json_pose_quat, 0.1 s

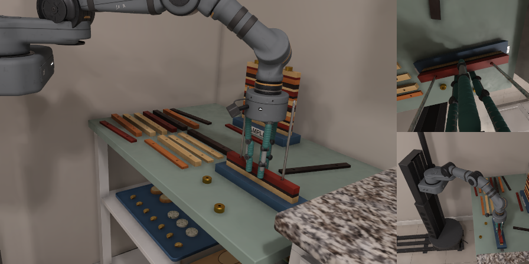R 670 -178 62, 0 -1 -100, 78 -62 0, 32. Base. Camera 312 -924 442, 24 91 -34, 97 -23 5
{"arm": {"position": [0.670, -0.178, 0.062], "rotation": [0.003, 0.901, 0.433, -0.001], "gripper": 0.032}, "base": [0.000, 0.000, 0.000]}

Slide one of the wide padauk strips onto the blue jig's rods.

{"arm": {"gripper": 0.044}}
